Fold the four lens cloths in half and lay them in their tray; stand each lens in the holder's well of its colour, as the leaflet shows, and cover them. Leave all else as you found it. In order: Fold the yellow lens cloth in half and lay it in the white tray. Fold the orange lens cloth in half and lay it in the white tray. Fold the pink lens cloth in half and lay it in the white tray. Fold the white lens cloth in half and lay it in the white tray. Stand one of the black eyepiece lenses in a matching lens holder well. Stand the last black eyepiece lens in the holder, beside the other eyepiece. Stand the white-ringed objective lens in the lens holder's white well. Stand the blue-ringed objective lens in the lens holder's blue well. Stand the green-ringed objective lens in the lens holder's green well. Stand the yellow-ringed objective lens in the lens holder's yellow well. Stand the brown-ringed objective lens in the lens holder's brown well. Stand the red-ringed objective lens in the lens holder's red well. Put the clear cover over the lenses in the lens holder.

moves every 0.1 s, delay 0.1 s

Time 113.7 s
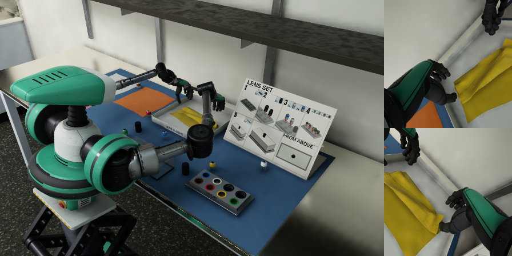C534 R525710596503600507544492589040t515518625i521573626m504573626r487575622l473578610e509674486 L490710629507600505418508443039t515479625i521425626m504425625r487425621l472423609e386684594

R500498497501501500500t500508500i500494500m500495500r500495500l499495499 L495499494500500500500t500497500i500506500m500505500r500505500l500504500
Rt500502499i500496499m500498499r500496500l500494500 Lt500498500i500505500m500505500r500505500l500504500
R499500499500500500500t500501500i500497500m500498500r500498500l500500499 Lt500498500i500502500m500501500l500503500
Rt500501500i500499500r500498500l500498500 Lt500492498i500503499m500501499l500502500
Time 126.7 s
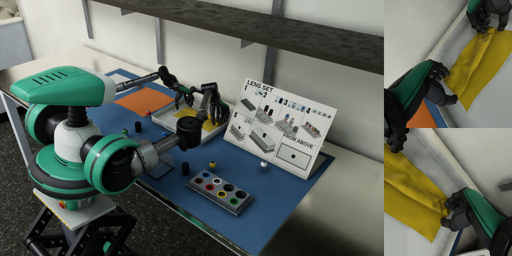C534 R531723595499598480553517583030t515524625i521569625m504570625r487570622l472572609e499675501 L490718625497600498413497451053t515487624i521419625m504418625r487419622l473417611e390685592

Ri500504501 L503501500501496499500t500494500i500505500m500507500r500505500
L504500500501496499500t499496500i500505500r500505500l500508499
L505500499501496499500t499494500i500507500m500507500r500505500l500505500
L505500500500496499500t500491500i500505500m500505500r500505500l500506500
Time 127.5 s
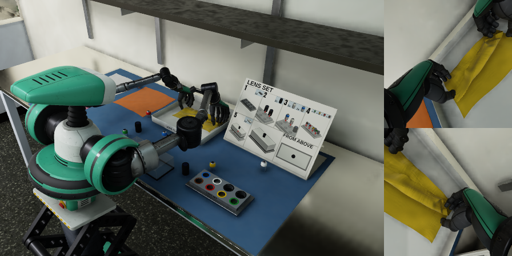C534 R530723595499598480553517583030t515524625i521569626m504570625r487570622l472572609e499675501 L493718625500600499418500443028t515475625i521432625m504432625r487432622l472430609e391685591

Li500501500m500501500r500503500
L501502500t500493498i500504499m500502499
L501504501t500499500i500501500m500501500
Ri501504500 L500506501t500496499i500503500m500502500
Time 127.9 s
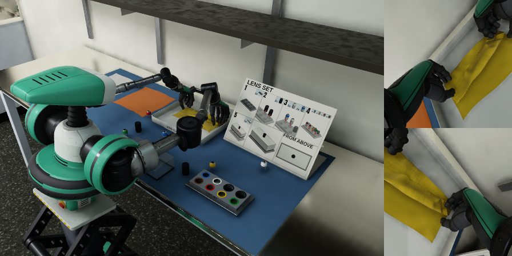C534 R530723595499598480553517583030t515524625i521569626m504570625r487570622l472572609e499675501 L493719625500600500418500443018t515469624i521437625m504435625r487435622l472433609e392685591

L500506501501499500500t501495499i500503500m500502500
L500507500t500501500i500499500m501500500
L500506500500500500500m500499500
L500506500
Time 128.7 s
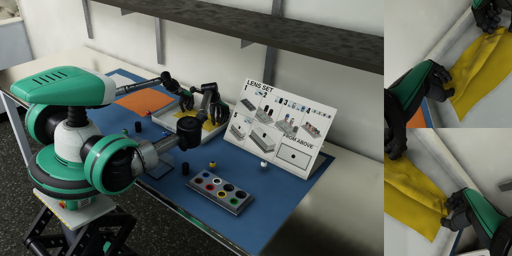C534 R530723595499598480553517583030t515524625i521569625m504570625r487570622l472572609e499675501 L493723625500600500418500443019t515470624i521436625m504436625r487435622l472433609e391687591

Lt500501500
hold
Ri500503501
hold
hold
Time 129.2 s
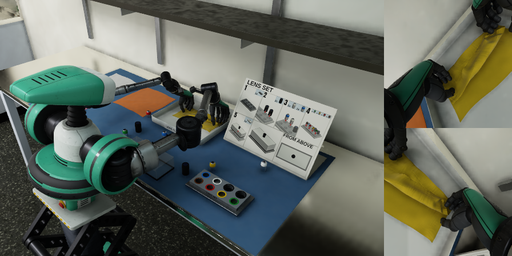C534 R530723595500598480553517583030t515524625i521570626m504570625r487570622l472572609e498674502 L493723625500600500418500443020t515470624i521436625m504436625r487435622l472433609e391686591

Lt500501500
L500503500t500504500i500498500m500497500r500497500l500498500
L499503499t500505500
Ri500503501 L498502499t500508500i500495500m500494500r500495500l500495500
L497502498t500509501m500494501r500497500
Ri501503501 L497502498t500511501i500495500m500492501r500496500l500495500
L497502498t500510501m500493500r500497500
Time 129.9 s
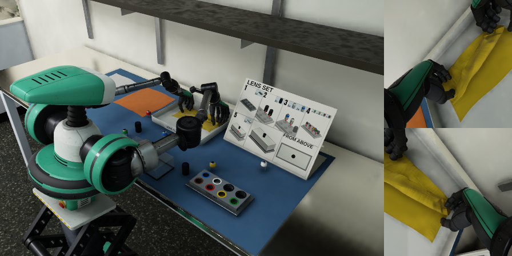C534 R530723595500598480553517583030t515524625i521570626m504570625r487570622l472572609e498674501 L492723625500600500418500443031t515476624i521430625m504430625r487430622l472427609e390686592

Lt500512501i500495500m500491500r500495500l500495500
L498502499
Ri500503500 L497502499t500510500i500495500r500495500l500495500
L497502498m500501500r500497500
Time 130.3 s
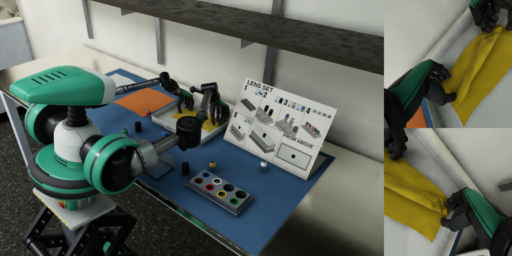C534 R530723595500598480553517583030t515524625i521569626m504570625r487570622l472572609e498674501 L492723624500600500418500443046t515485625i521426625m504421625r487425622l472423609e389687592

L497502498t500508499i500495500m500499500r500496500l500496500
L497502499t500506500i500497500m500499500r500497500
Ri500502501 L497502499t500507500i500495500m500496500r500495500l501496500
L497502498t499506500i500497500
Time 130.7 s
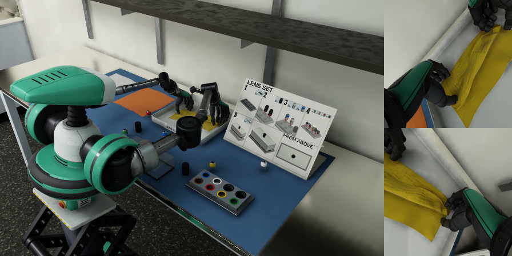C534 R530723595499598480553517583030t515524625i521569625m504570625r487570622l472572609e498674501 L490723623500600500418500443056t516491624i521420625m504420625r487420622l472418609e387687593

L497502498t499507499i500495500m500496500r500495500l500495500
L497502499m500497500
L497502499t498508499i500495500m500495500r500495500l500495500
Ri500503500 L496501499t498506500
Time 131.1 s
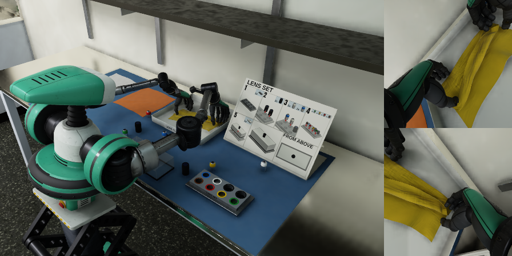C534 R530723595499598480553517583030t515524625i521569626m504570625r487570622l472572609e498674502 L490723622500600500418500443065t516495623i521415625m504415625r487414622l472411609e386687593

L496501499t497508500i500496500m500495500r500495500l500497499
L497501499i500497500r500497500
L498501498t498507500i500495500m500495500r500496500l500496499
L497501498m500497500
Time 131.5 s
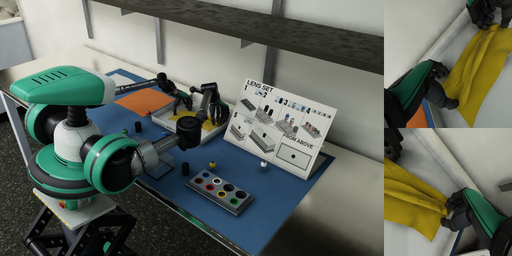C534 R530723595499598480553517583030t515524625i521569625m504570625r487570622l472572609e498674502 L488723622500600500418500443075t514501624i521411625m504410625r487410622l473411609e385688593

L497501499t499506500i500495500m500495500r500495500l500493498
L497501499i500497500m500497500
L498500498t501504499i500496500m500495500r500495500l500495498
L498500498t501502500i500497500
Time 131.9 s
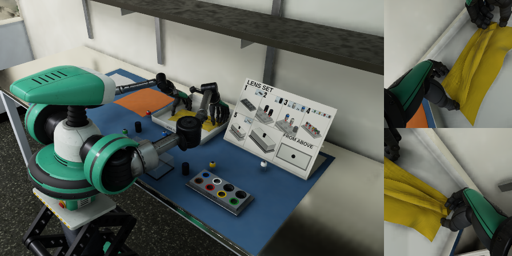C534 R530723595499598480553517583030t515524625i521569625m504570625r487570622l472572609e498674502 L487723621500600500418500443087t513507624i521405625m504405625r487405622l473405607e383688594

Lt501498500
Ri501503501 Lt501496501
L500500500t501496500
Lt501498500
hold
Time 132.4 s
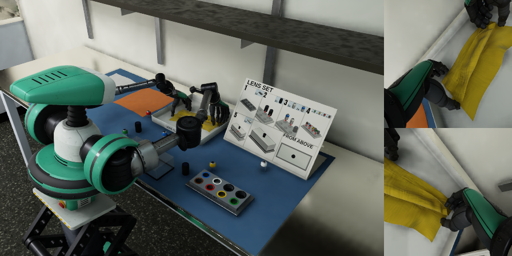C534 R530723595499598480553517583030t515524625i521569625m504570625r487570622l472572609e498674501 L487723621500600500418500443086t515504624i521403625m504402625r487402622l472402606e383688594

Lt500497500i500501500m500501500r500502500l500502501
R501500500 L500498500t500498500r500501500l500501500
R501498500 L500497501499501500500t500497500i500503500m500503500r500502500l500502501
R500495500500501501500 L499495501498502500500t500495500m500502500r500506500l500504502
R500493501i500502500 L499494501497503500500t500490501i500505501m500503500
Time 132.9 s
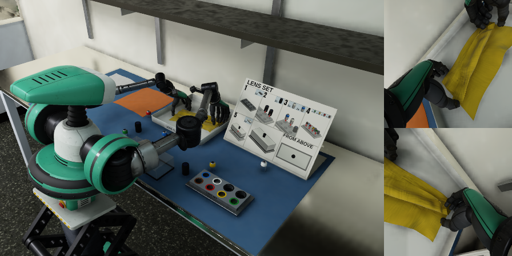C534 R531722595499598480553517583031t515524625i522571626m504570625r487570622l472572609e498674502 L487722621500600498417499444080t515500624i521405625m504405625r487405622l473406607e383688594

R499492501501500501500i499500500 L498493501497503501500t500489501i500505501m500503500r500506500l500503501
R498492502501500501500i499498499 L499493501496503501500t500498500i500502500r500501500l500501500
R498494502501500502500 L499495501496503501500i500502499m500505500r500502500l500501501
R497496504501500502500i500498500 L499497501497503501500t500500499i500504499m500505500r500504500l500503501
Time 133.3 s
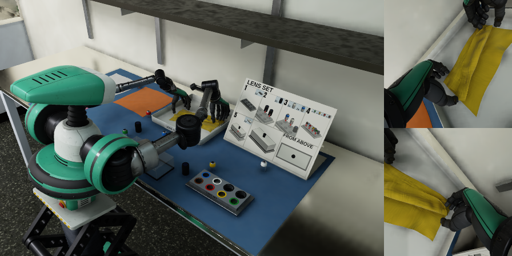C534 R530719596497598481553517583030t515524625i521570625m504570625r487570622l472572609e498673502 L486720621499600493415495447070t515494625i521410626m504408625r487410622l473408608e384687594

R495498507501499502500 L498499500497503501500t500496500m500505500l500505501
R491498511502499502500 L498499500496503502500t500495500i500506500m500507500r500505500l500504500
R488498514502498503500 L497500499496503502500t500495500i500506500m500505500r500505500l499500499
R485499516502497503500 L497499499496503502500t500496500i500506500m500507500r500505500l499501499
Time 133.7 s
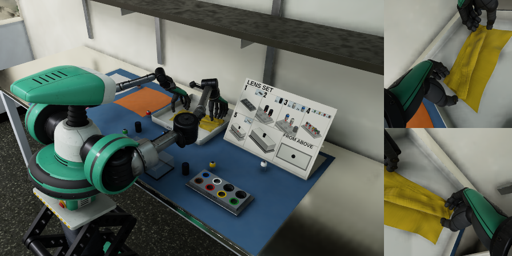C534 R527719600494598483551517584030t515524625i521569626m504570625r487570622l472572609e494673506 L485720621496599489413491451058t515489624i521417625m504416625r487416622l473417611e385686594

R485500516501497502500 L497500499496503502500t500496500i500505500r500505500l499504498
R486500515501498501500 L497500499497502502500t500496500i500505500m500505500r500505500
R490499512501498501500 Lt500496500i500505500m500505500r500505500l499502498
R494499507 L499500499499501501500t500496500i500504500m500505500r500504500
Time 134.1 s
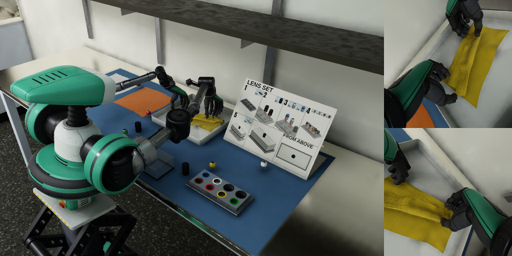C534 R521719606492598484548518586030t515524625i521569626m504570625r487570622l472572609e486672512 L484720621493599485412487454046t515484624i521423625m504423625r487423622l472422609e386686593

R497500503 Lt499500500i500500501m500499500l500502500
R499502501 L500501499t500495500i500502500m500501500
R500504500 L500503499t500499500i500501500
R500506500 L500505500t500497500i500503500
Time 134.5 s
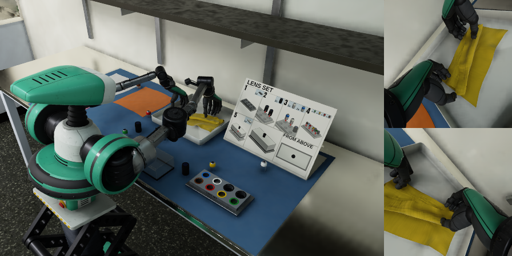C534 R521719607492598485547517586030t515524625i521569626m504570625r487570622l472572609e485672514 L484720620492598484412486455041t515481624i521425625m504425625r487425622l472423609e386686593

R500506500 L500504500t499500500i500501500
R500506499 L500504499t500499500
R500505499 L500503499t500501500i500499500
R500504499 L500503499t501500500
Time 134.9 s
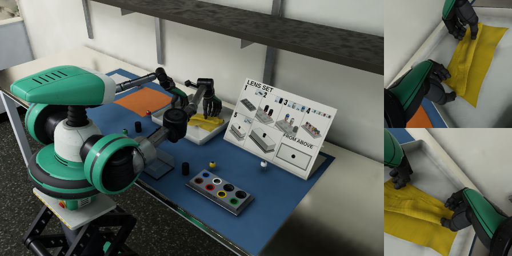C534 R521722606492598485547517586030t515524625i521569626m504570625r487570622l472572609e486674513 L484722620493598484412486455039t515481624i521426625m504426625r487425622l472423609e386687593

hold
Lm500500501
hold
hold
R498499498 L500502500m500499501
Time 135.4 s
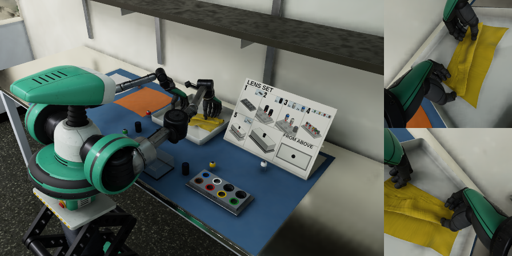C534 R521722606492598485548517586030t515524625i521569626m504570625r487570622l472572609e486674513 L484722620493599485412487455040t515481624i521426626m504426625r487425622l472423609e386687593

R496499496
R496500494
R496500494 Lm500498501
R495500494
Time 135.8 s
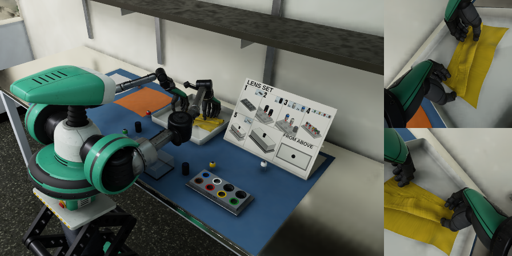C534 R519722604492599485548517586030t515524625i521569626m504570625r487570622l472572609e491674509 L484722620493599485412487455039t515481624i521426626m504427625r487425622l472423609e386687593

R495500493
R495500493 Lm500497501
R495500493
R495499494
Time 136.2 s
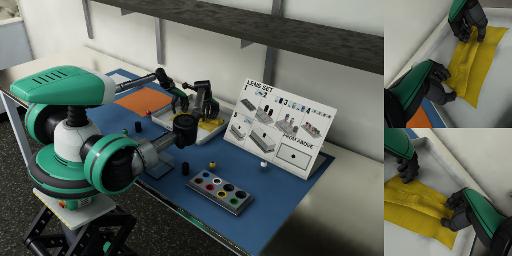C534 R517722602492599485548517586030t515524625i521569626m504570625r487570622l472572609e496675504 L484722620493599485412487455039t515481624i521426626m504427625r487425622l472423609e386687593

R496499494 Lt499500500m500497502
R495499494
R495500494 Lm500496502
R495500494
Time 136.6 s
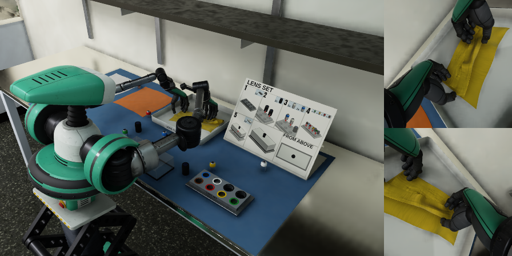C534 R515722599492599485548517586030t515524625i521569626m504570625r487570622l472572609e499675501 L484722620493599485412487455039t515481624i521426626m504427625r487425622l472423609e386687593

R496500494 Lm500496501
R496500494
R496500494
hold
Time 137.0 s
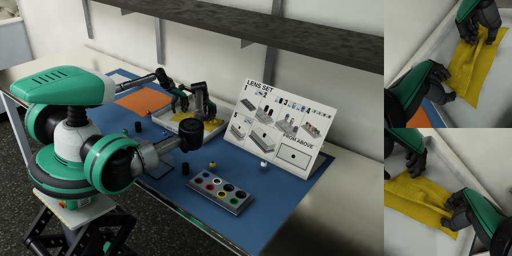C534 R513722597492599485548517586030t515524625i521569626m504570625r487570622l472572609e501675498 L484722620493599485412487455040t515481624i521426626m504426625r487425622l472423609e386687593

Lm500495501
R500500500
hold
hold
R498500498
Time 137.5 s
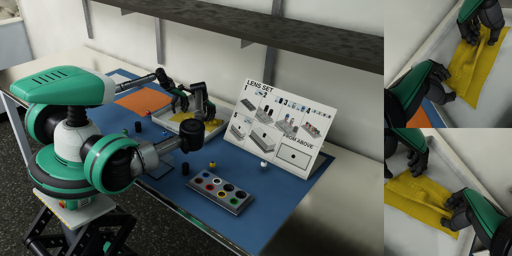C534 R513722597492598485548517586030t515524625i521569626m504570625r487570622l472572609e501675498 L484722620493599485412487455040t515481624i521426626m504426625r487425622l472423609e386687593

R496500496
R495500494
R495500494
R495500494
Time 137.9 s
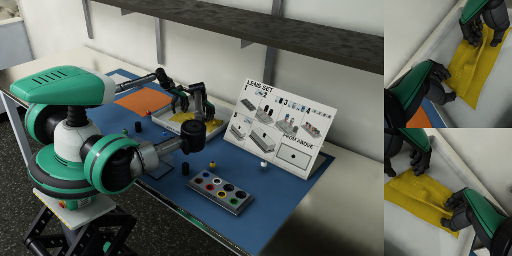C534 R511722594492599485548517586030t515524625i521569626m504570625r487570622l472572609e503675496 L484722620493599485412487455040t515481624i521426626m504426625r487425622l472423609e386687593

R495501494
R495501494
R495501494
R495500494
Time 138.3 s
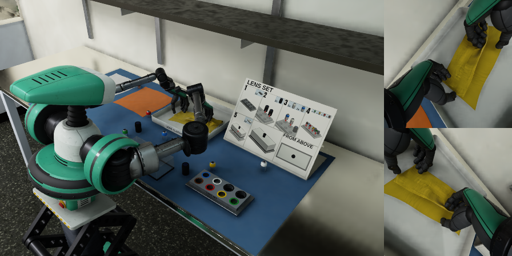C534 R509722592492599485548517586030t515524625i521569626m504570625r487570622l472572609e505675493 L484722620493599485412487455040t515481624i521426626m504426625r487425622l472423609e386687593

R495500494
R495500494 Lm499496502
R495500494
R495500495
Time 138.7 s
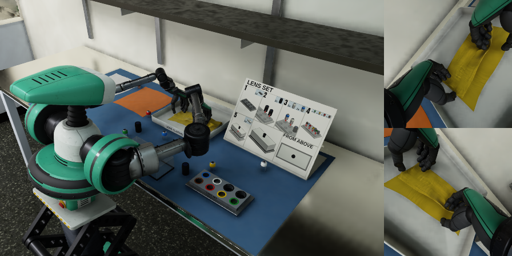C534 R507722590492599485548517586030t515524625i521569626m504570625r487570622l472572609e506675491 L484722620493599485412487455040t515481624i521426626m504426625r487425622l472423609e386687593

R495501495
R495501494
R495501494 Lm500495501
R495500494
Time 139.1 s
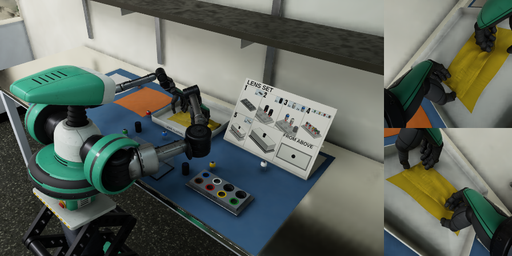C534 R505722587492599485548517586030t515524625i521569626m504570625r487570622l472572609e507675489 L484722620493599485412487455040t515481624i521426626m504426625r487425622l472423609e386687593

R495500494
R496500494
R495500495i500500499
R497501497
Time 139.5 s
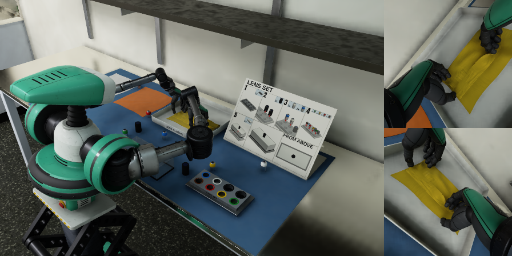C534 R502722585492599485548517586030t515524625i521569625m504570625r487570622l472572609e509675487 L484722620493599485412487455040t515481624i521426626m504425625r487425622l472423609e386687593

Lm500496502
hold
Ri500500501
hold
R500498500
R500495500501500500500 Lm500496501
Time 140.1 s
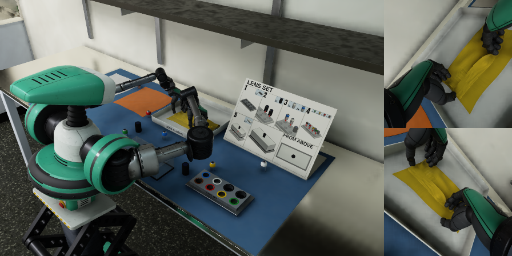C534 R502722584492599485548517586030t515524625i521569626m504570625r487570622l472572609e509675486 L484722620493599485412487455040t515481624i521426626m504426626r487425622l472423609e386687593

R500491500502500499500
R500489500502500499500
R500488500502500499500
R501489501502500499500
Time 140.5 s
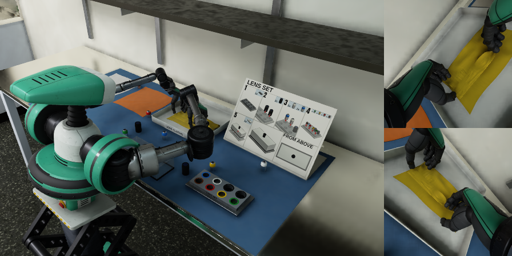C534 R502719584493599488548514587030t515524625i521569626m504570625r487570622l472572609e509674485 L484722620493599485412487455040t515481624i521426626m504426625r487425622l472423609e386687593

R504490502
R506490503501500499500
R509491505501500499500
R512492507502500499500
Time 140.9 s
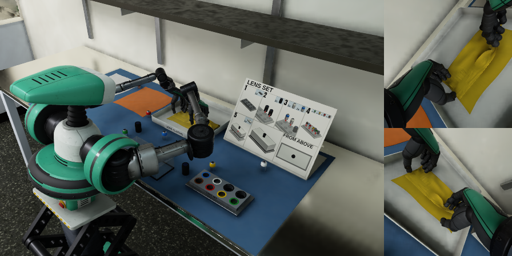C534 R505714586495599490548512587030t515524625i521569626m504570625r487570622l472572609e509672485 L484722620493599485412487455040t515481624i521426626m504425625r487425622l472423609e386687593

R514494508
R515495508 Lm500496501
R514496507
R512498506
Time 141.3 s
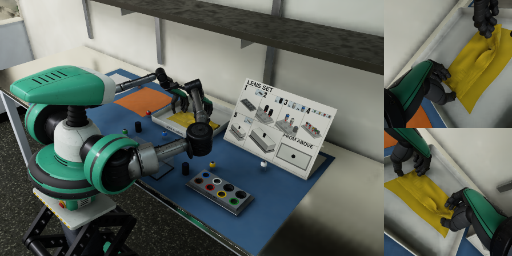C534 R510712589495599490548511587030t515524625i521569626m504570625r487570622l472572609e508672487 L484722620493599485412487455040t515481624i521426626m504426625r487425622l472423609e386687593

R508499504
R504500502
hold
hold
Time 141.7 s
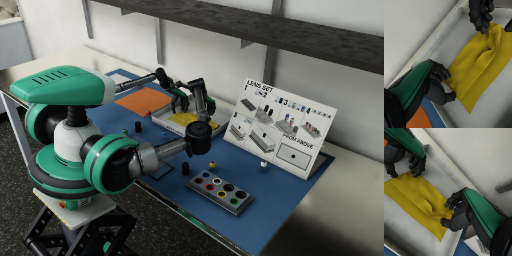C534 R512712590495599491548511587030t515524625i521569626m504570625r487570622l472572609e507672488 L484722620493599485412487455040t515481624i521426626m504425625r487425622l472423609e386687593

R497501501502499500500t500498500i500502500m500502500r500502500l500502500
R494502502504498500500
R492504503505497500500t500495500i500505500m500504500r500505500l500505500
R491505504505497499500t500498500i500502500m500501500r500502500l500502500
R489507504506497499500t500494500i500505500m500505500r500505500l500506500
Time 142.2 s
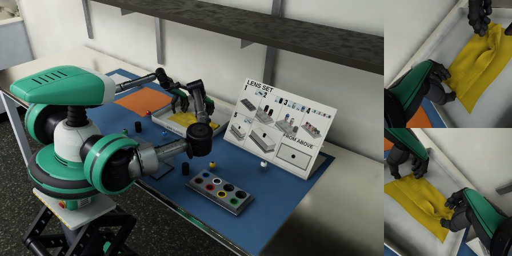C534 R510713591495600496545506589037t515521625i521573626m504573625r487573622l472575609e509673486 L484722620493599485412487455040t515481624i521426626m504425625r487425622l472423609e386687593

R489509504506498500500t500498500i500501500m500502500r500501500l500501500
R491510503505498500500t500495500i500505500m500505500r500505500l500505500
R492510503503498500500
R494511502
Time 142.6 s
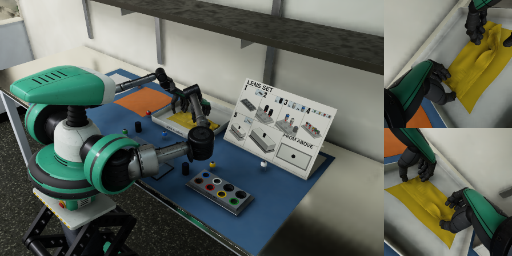C534 R506717592496600503542499591045t515517625i521577626m504577625r487577622l472580610e510676485 L484722620493599485412487455040t515481624i521426626m504425625r487425622l472423609e386687593

R496511502
R498512501
R499511501 Lm500497501
R499510501
